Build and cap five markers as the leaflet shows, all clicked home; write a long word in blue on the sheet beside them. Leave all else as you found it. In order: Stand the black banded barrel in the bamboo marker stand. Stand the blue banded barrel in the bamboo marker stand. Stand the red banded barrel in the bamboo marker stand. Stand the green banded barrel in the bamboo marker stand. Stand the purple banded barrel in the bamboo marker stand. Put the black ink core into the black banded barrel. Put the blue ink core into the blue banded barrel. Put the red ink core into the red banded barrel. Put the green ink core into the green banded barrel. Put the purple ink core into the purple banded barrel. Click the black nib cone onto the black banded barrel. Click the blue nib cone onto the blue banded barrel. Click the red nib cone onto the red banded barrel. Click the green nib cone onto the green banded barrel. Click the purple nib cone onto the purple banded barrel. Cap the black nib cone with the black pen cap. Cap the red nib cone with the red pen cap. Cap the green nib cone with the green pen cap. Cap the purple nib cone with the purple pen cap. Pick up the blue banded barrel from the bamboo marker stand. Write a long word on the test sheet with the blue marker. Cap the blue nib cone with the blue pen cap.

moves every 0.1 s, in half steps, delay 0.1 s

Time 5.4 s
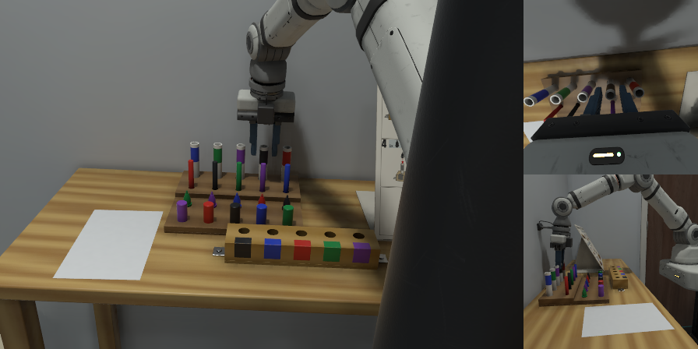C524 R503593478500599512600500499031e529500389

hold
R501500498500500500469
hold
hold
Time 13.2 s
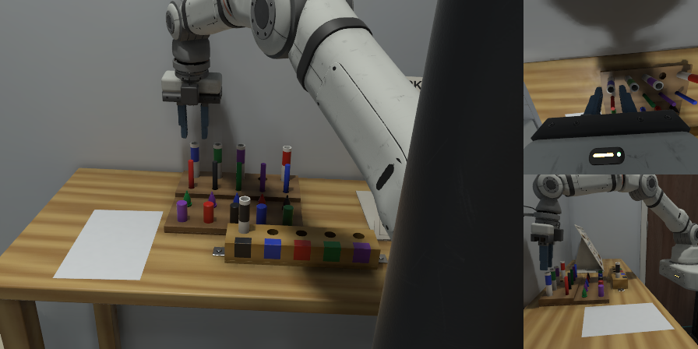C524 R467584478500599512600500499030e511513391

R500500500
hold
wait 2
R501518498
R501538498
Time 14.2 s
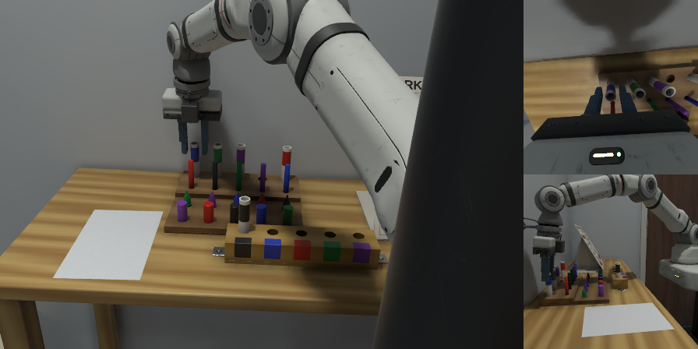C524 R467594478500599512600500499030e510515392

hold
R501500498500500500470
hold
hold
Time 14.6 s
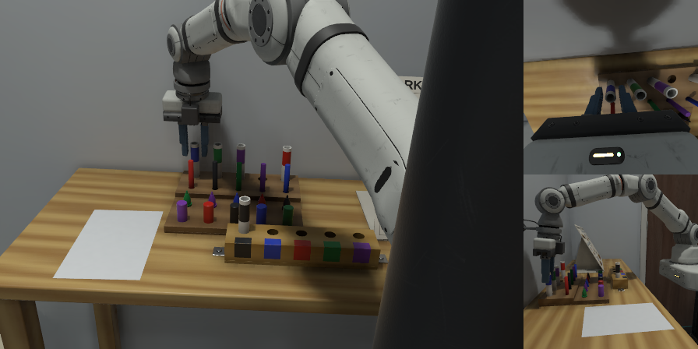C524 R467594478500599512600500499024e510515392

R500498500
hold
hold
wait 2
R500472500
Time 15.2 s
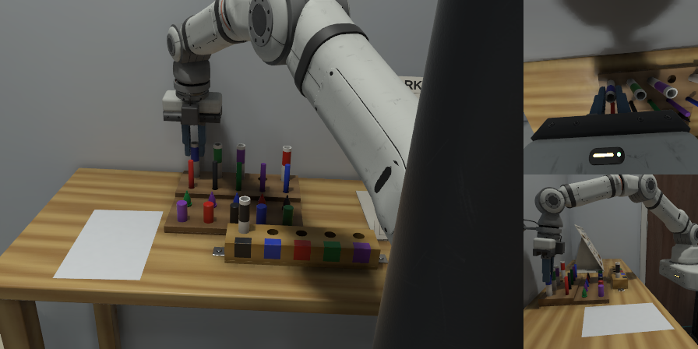C524 R467594478500599512600500499017e510515392

R500442500
R501414498
R505402493
R524416466
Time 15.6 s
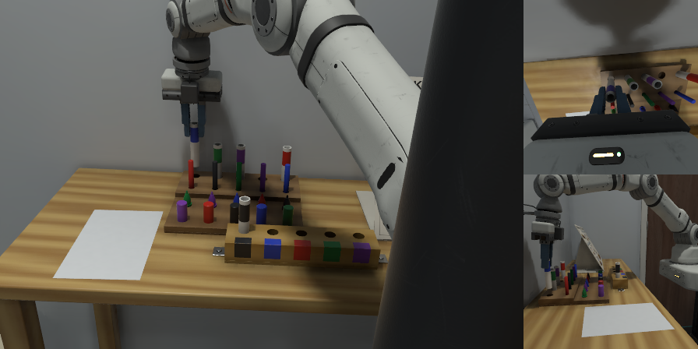C524 R468580478500599512600500499017e511512390

R543440437
R557468417
R562490410
R563502408
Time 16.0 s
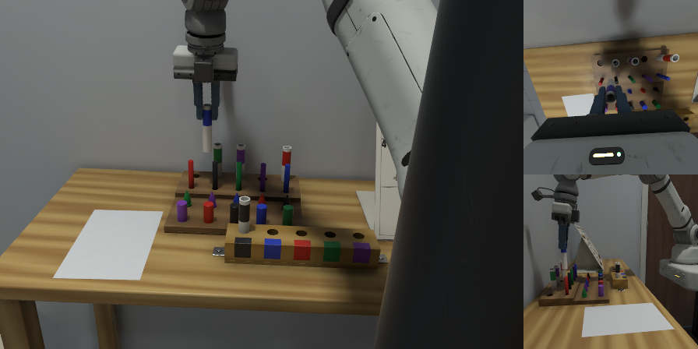C524 R477570464500599513600500499017e518494379

R564500407
R565500407
R565500407
R564502407
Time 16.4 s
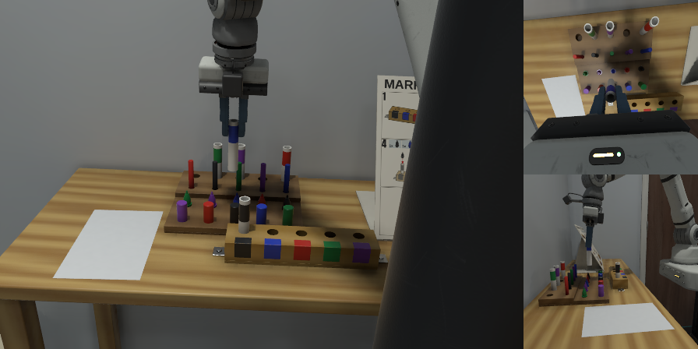C524 R493570442500599513600500500017e530475358

R563504408
R561516412
R553530422
R535546447
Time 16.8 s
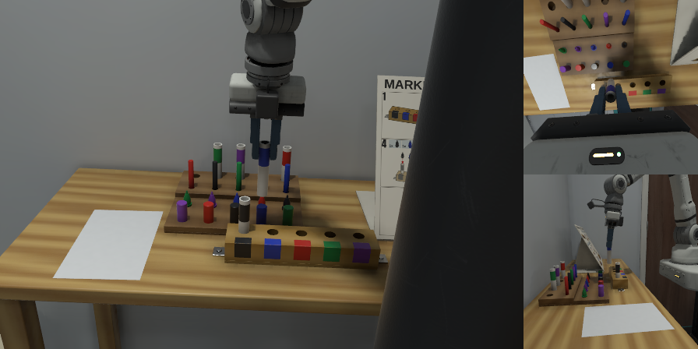C524 R504573425500599513600500499017e537468347

R516552476
R505538493
R501518498
hold
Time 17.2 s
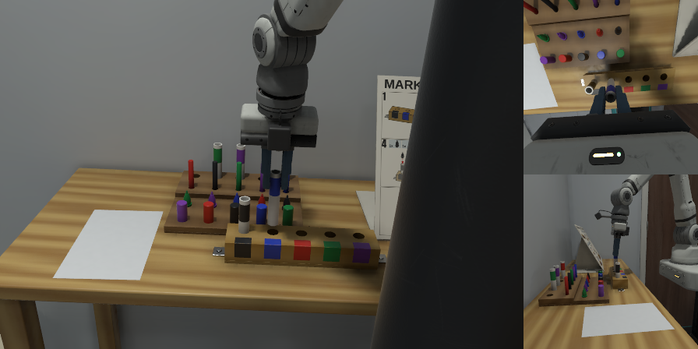C524 R508582420500599512600500499017e538467345

R499502502
hold
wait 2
R501502498
R501506498
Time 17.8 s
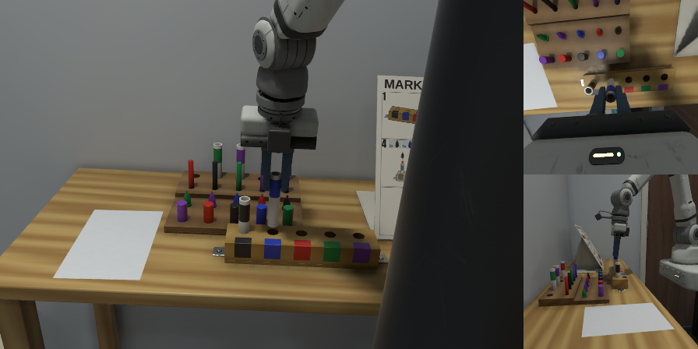C524 R508582420500599512600500499017e538468346

R501508498
R500510500
R501510498
R501510498
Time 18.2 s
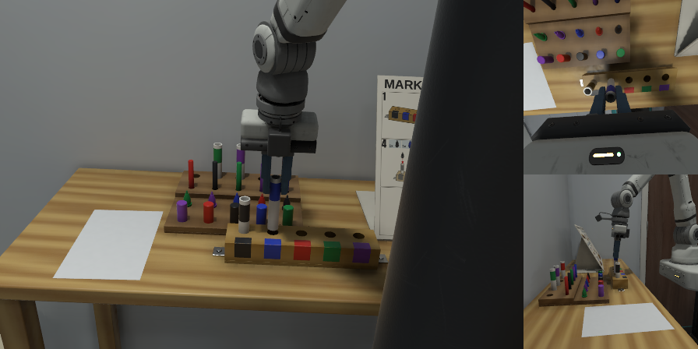C524 R508584420500599512600500499017e537468347

R500510500
R500510500
R500508500
R500504500
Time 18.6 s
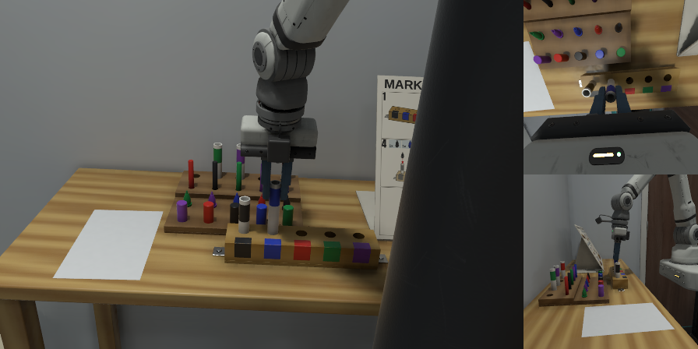C524 R508587419500599512600500499017e537469348

hold
hold
R500514500
R500528500
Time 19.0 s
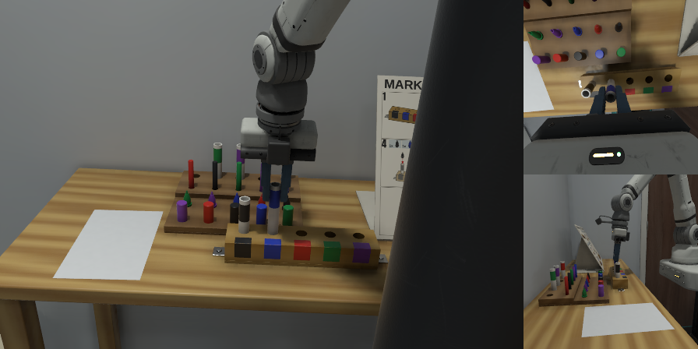C524 R508587419500599512600500499017e537469348

R500532500
R500526500500500500513
R500516500
hold
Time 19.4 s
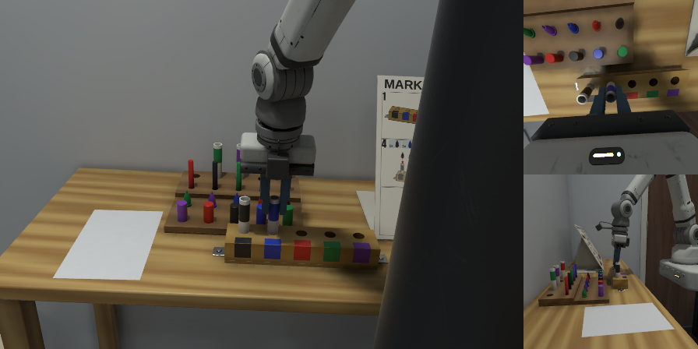C524 R508594419500599512600500500020e535470352

R501500498
hold
hold
hold
R500474500
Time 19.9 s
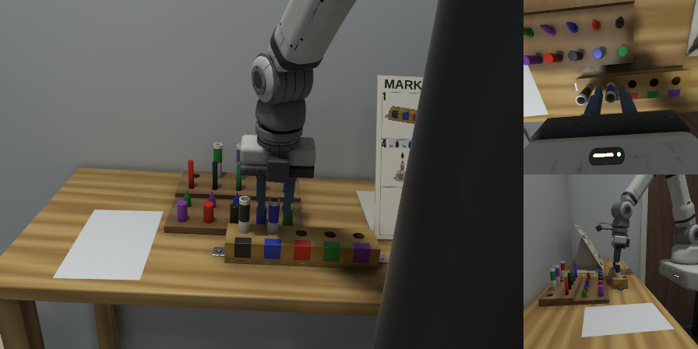C524 R508594419500599512600500499030e535471352

R500450504
R504444529
R507456560
R511476588
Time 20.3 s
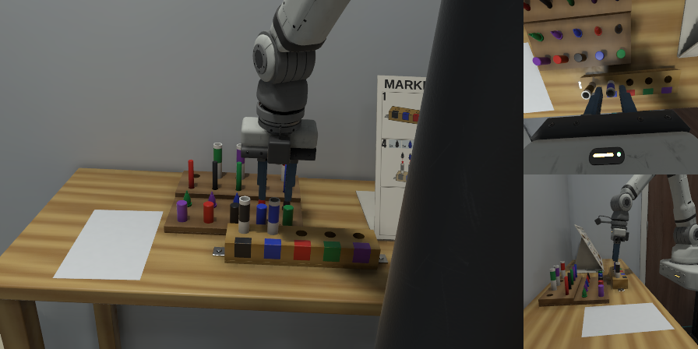C524 R508585422500599512600500499030e537469349

R513488601
R514494608
R514494608
R514494608
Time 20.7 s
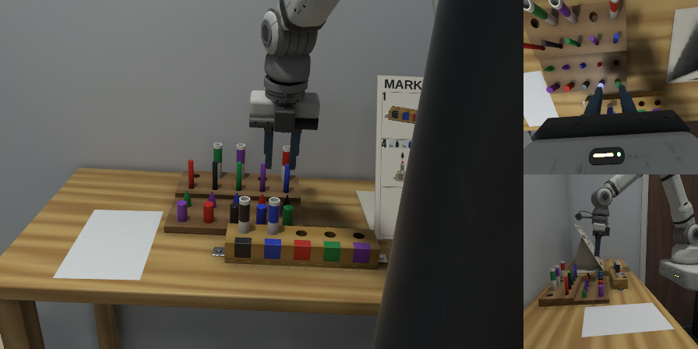C524 R511582442500599511600500499030e536475361

R514494608
R514494608
R514496604
R509510576
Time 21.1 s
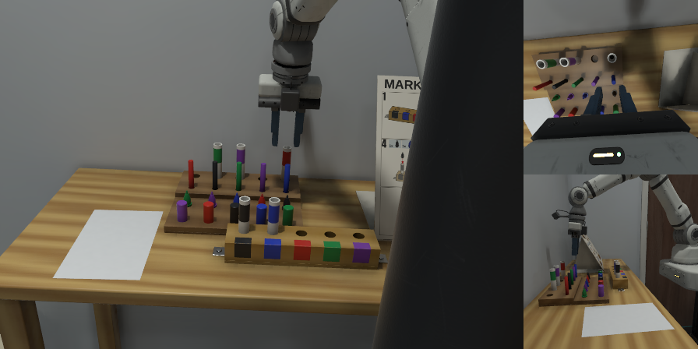C524 R514580466500599511600500499030e536486377

R506526547
R503522520
R500512506
R500504500
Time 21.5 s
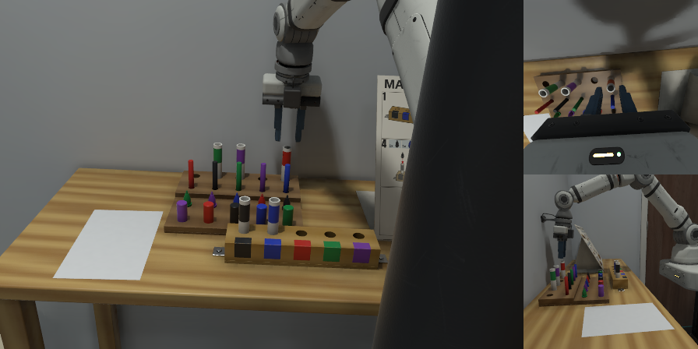C524 R515584478500599511600500500030e535495386

hold
hold
hold
hold
R501518498
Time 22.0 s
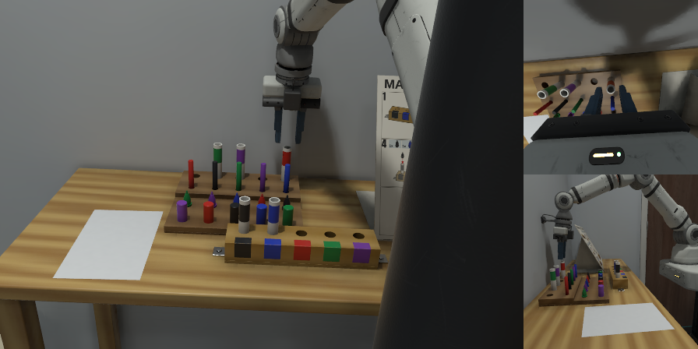C524 R515584478500599512600500499030e535495386

R501538498
R501546498
R501538498
R501522498
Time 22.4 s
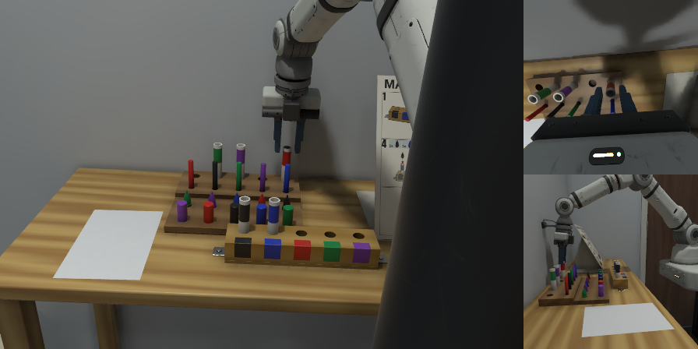C524 R516592478500599512600500499030e535497388

hold
R500500500
R500498500500500500470
hold
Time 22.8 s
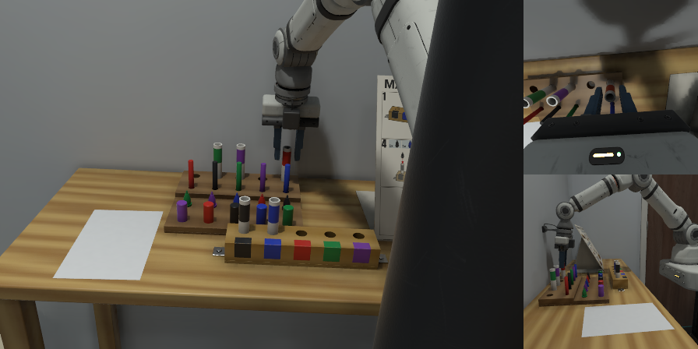C524 R516594478500599512600500499030e535497389

hold
hold
R500500500
hold
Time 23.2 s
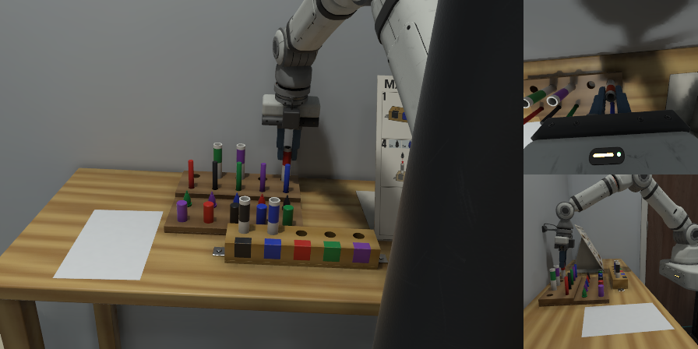C524 R516594478500599512600500499017e535498389

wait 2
R500474500
R500444500
R501414498
R501404492
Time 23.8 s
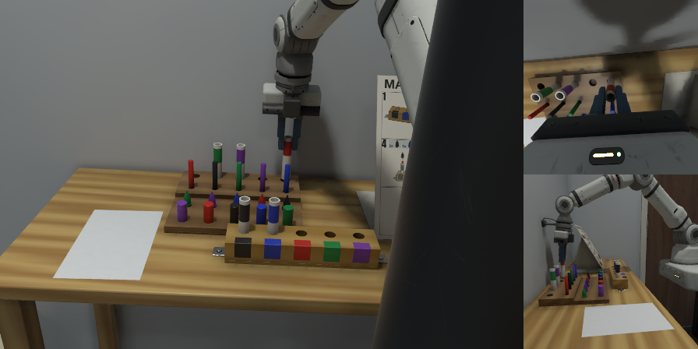C524 R516586478500599512600500499017e535496387

R502416460
R504440427
R507468402
R508490394
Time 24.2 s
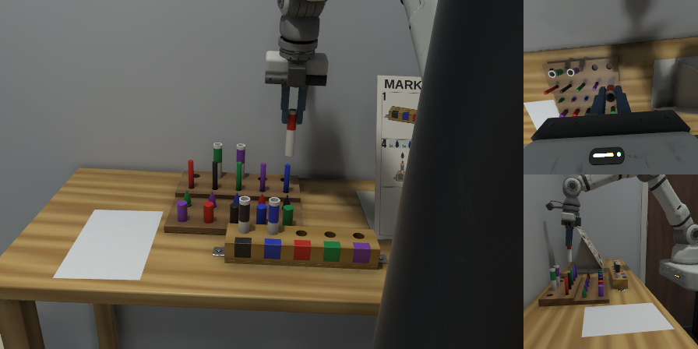C524 R516570467500599513600500499017e537485376

R508502390
R509502388
R509500388
R508504390
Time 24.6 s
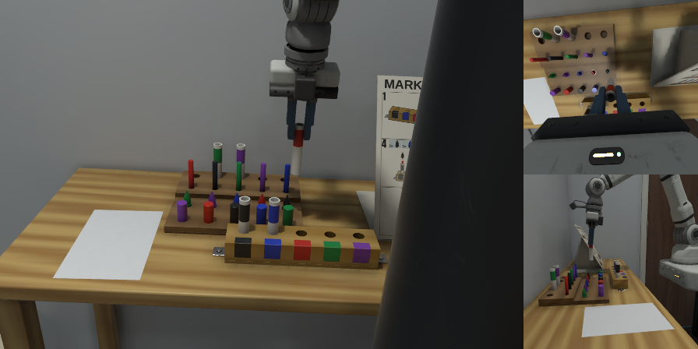C524 R518570443500599512600500499017e540473358

R508518396
R508532407
R504546439
R503550471
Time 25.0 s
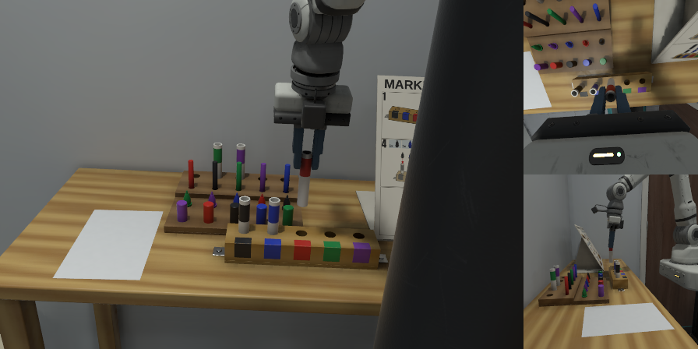C524 R520577421500599512600500499017e543466342

R501538492
R501518498
hold
R500502500
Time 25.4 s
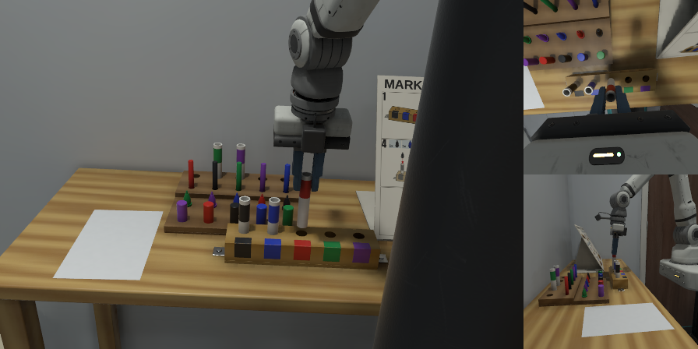C524 R520582420500599512600500500017e542466344

hold
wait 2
R501502498
R500504496
R500508496
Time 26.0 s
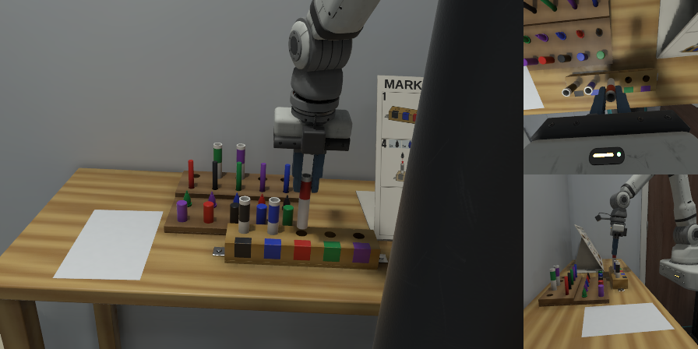C524 R520583420500599512600500499017e542467344

R499510497
R501510498
R501510498
R500510500
